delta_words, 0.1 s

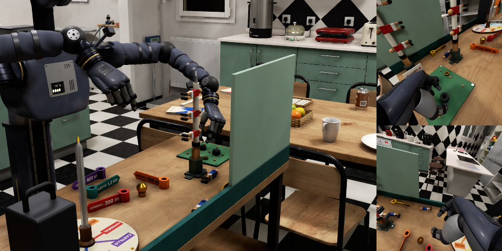R -164 307 1155, 29 91 28, 69 0 -72, 17, tips 15 24 124, 15 70 125, 7 44 74, -10 40 66, -21 39 60. L 58 548 1576, -34 92 -20, -50 1 87, 21, tips 15 -21 124, 15 -72 126, 6 -43 75, -10 -40 66, -22 -39 59. Base. Camera 600, 0 30 95, 100 0 0

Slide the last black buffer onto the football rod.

R right 0 close 1t500500500i500500500m500500500r500500500l500500500 L left 4 down 19 near 8 tipaway 0 close 6t501496500i500505499m500500500r500500500l501500499 B500500500
